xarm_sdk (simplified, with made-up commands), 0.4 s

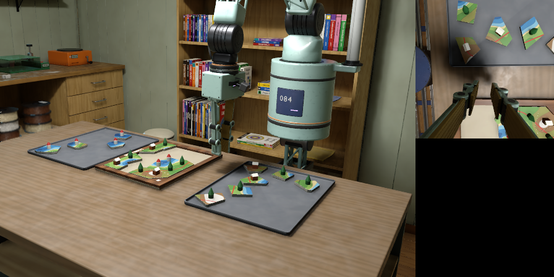R 744 16 881, 1 -1 -100, 99 -14 1, 32. Camera 1838 663 1298, -81 -51 -29, -54 84 2
arm.set_servo_cartesian([743.5, 16.2, 880.7, 179.4, 0.5, 81.9])
arm.set_gripper_position(152)

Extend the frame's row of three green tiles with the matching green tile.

arm.set_servo_cartesian([701.2, 108.8, 876.5, 180.2, -0.3, 106.3])
